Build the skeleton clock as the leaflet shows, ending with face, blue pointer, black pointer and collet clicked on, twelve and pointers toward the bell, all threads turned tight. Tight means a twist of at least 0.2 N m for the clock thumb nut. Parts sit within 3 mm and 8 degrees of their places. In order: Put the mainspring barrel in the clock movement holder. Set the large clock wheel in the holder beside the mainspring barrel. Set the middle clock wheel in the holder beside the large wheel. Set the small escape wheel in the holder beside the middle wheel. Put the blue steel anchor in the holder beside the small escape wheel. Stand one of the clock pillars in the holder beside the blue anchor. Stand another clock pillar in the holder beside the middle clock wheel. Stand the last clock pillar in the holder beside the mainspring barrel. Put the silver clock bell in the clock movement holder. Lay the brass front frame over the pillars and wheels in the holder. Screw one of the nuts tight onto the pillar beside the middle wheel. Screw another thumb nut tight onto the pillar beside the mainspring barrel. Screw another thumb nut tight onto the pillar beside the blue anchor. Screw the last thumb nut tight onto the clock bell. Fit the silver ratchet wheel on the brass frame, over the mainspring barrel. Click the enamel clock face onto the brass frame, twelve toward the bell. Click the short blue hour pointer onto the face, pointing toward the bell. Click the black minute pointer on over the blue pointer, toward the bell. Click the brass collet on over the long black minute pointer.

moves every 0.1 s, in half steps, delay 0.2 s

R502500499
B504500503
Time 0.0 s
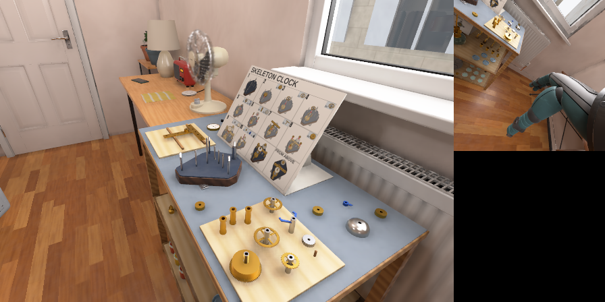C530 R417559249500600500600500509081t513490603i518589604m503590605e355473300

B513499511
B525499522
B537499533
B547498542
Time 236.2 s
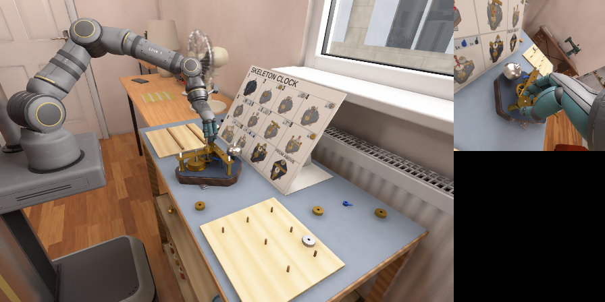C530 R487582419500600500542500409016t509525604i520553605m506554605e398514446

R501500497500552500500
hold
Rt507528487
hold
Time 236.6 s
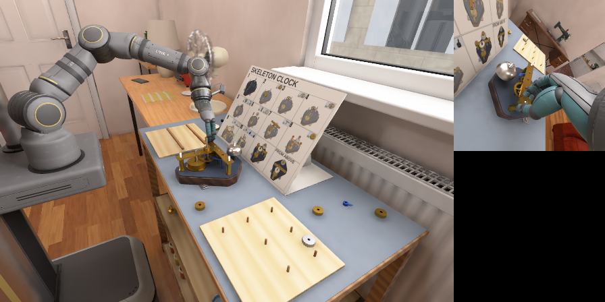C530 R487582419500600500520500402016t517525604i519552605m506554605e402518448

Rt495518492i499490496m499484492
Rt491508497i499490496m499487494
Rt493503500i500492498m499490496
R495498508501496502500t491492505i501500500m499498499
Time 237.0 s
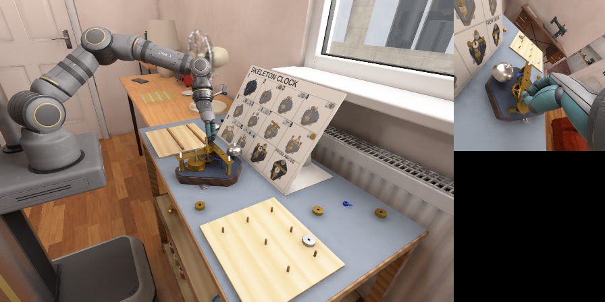C530 R488582417500600500516500401000t525545596i518548604m506549604e403519448

Rt491478507i501508501m500507500
R494500509501494502500t491473508i501511501m500511501
R494502506500482500500t489468508m500511501
R495506508501460502500t486465507m499506501
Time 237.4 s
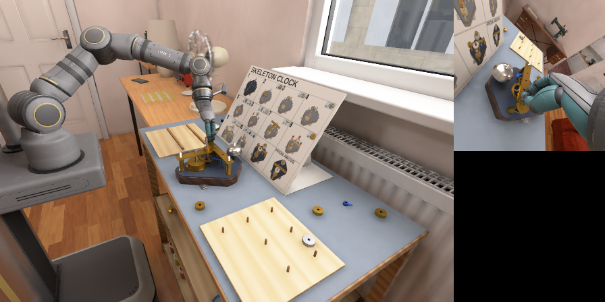C530 R487582417500600500517500402000t523544597i519553605m506553604e403519447

R495506510501436502500t484462506
R493508511501418502500t482460504
R496514505501408502500t487467500m500499500
R493516504499402503500t487470500
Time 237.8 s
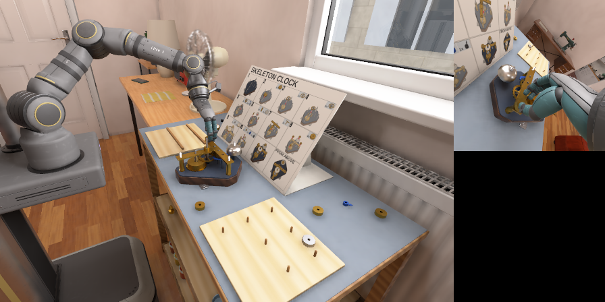C530 R487580418501600500539500408023t515525602i520560605m505561605e400515446

R489516505499400503500
R493510504500400500500t494490500
R499498503499418498500t506514501
R503496501499448498500t509520501
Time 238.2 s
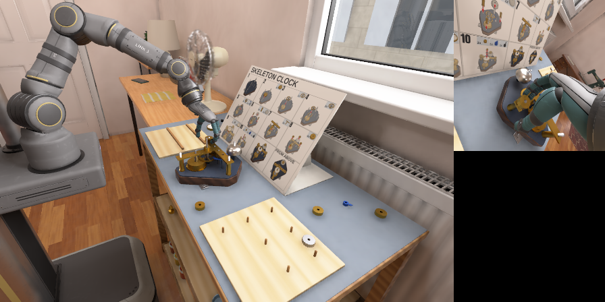C530 R486582418499600500581501441050t504498603i520560605m505560605e393504437

Rt507516501
hold
R500498500502498499500
Rt501502500
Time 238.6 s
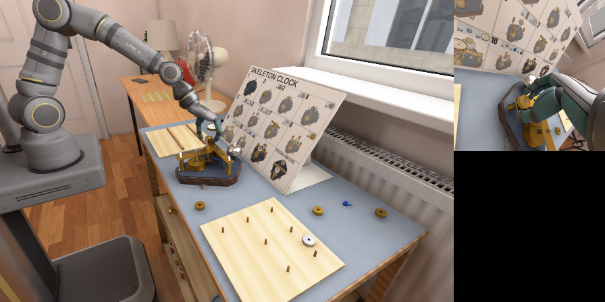C530 R487582418499600499595500468031t512516605i520560605m505560605e392499427

hold
Rt500503500i500497500m500497500
Rt500506500i500495500m500495500
Ri500495500m500495500
Rt500506500i500495500m500495500
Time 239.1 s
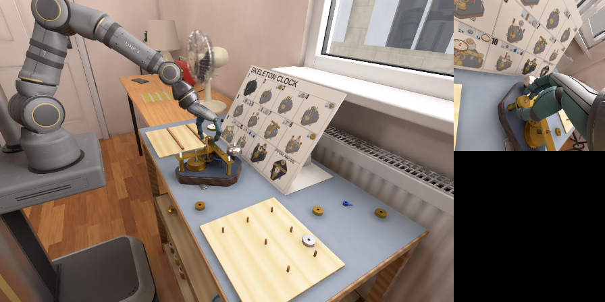C530 R487582418500600500595500468028t513519605i520560605m505559605e392498426

Rt500500499i500499500
Rt501512497i499494499m500495498
Rt502523492i498489496m499490495
Rt503530487i498485494m499486493
hold
Rt505529488i498485495m500486494
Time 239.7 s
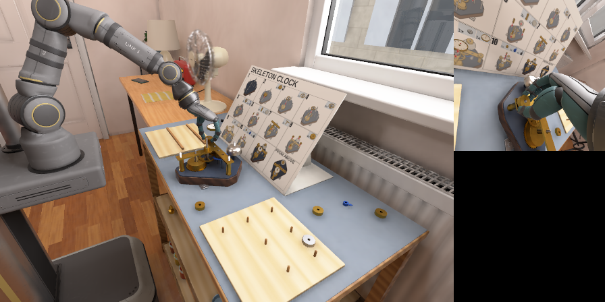C530 R487582418500600500595500468018t512524604i520555605m505554605e392498426

Rt506528488
Rt506521493i498489497m500489496
Rt506520493m499490496
R501500502
Rt506522492i497488496
R501502502500516500500t507526489i497486495m500488494
R502500499500548500500t507528488i497485495m500486494
R503500501500576500500
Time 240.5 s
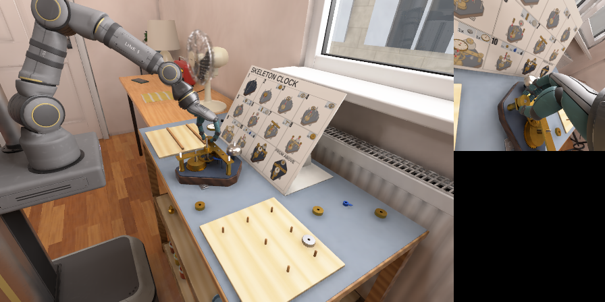C530 R486582418500600500595500468017t511525604i520555605m505554605e392498426

R503500501498594501500
R501498502497582499500t511528488
R500498500497554499500
R502498503499526498500t515527488i497485494m499489495
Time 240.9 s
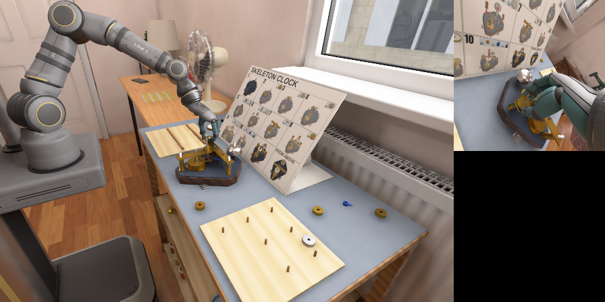C530 R487582418499600500575501433014t505526603i521554605m505553605e393504437

hold
hold
R505498504t516525488i496484493m500491495
Rt513520493i497488496m500493497
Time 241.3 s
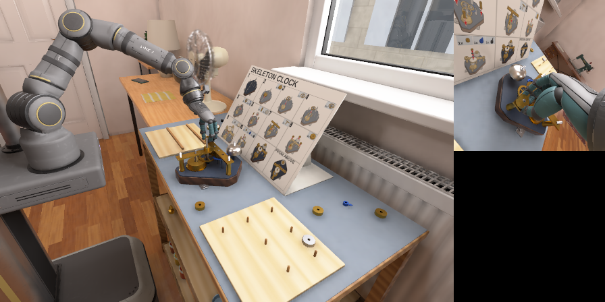C530 R486582418500600500562500422011t506528603i521554605m505550604e394509443

Rt505507499i499496499m500498499
Rt500499500i501500500m500501500
Rt500499500i501501500m500501500
Rt501499500i501502500m500501500
Rt502498500i500502500m500502500
Rt503494500i500505500m500506500
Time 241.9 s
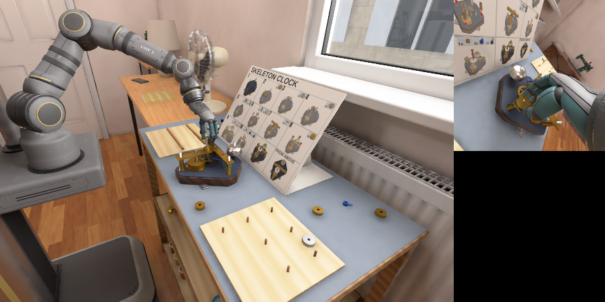C530 R486582418500600500562500421015t504526603i521555605m505552605e394509443

Rt507492501i499505500m500508500
Rt508493501i499503500m501508500
Rt506497501m501504500
Rm501500500
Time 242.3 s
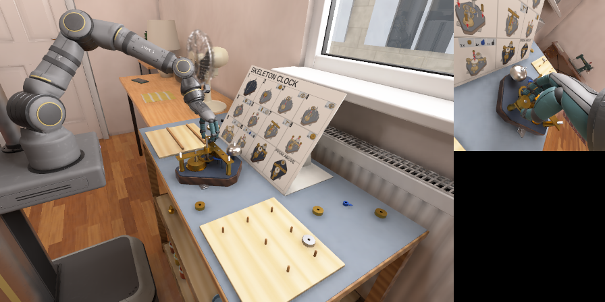C530 R487582419500600500562500422025t507521603i521560605m505557605e394509443

Rt501501500
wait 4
R500496500
R500484500
R502468499
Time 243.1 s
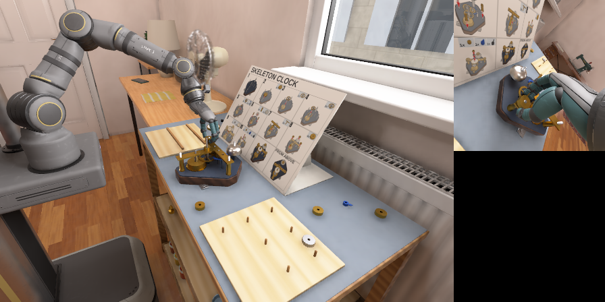C530 R487582418500600500562500422029t512518604i520561605m506560605e395509443

R502448499
R501434497
R499430498
R500434500
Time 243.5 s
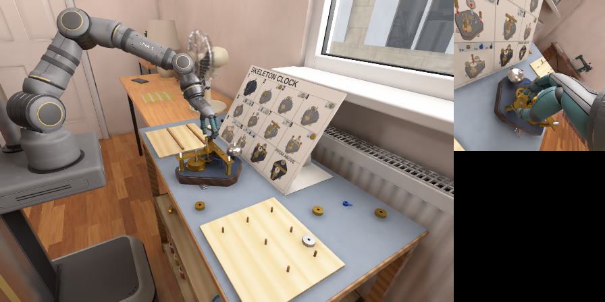C530 R487578418500600500562500422029t512518604i520561605m506560605e393507442

R500446500
R502458499
hold
R502488499
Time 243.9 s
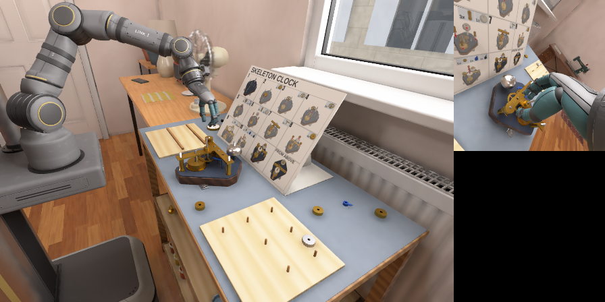C530 R487567419500600500562500422029t512518604i520561605m506560605e391504439

hold
hold
hold
hold
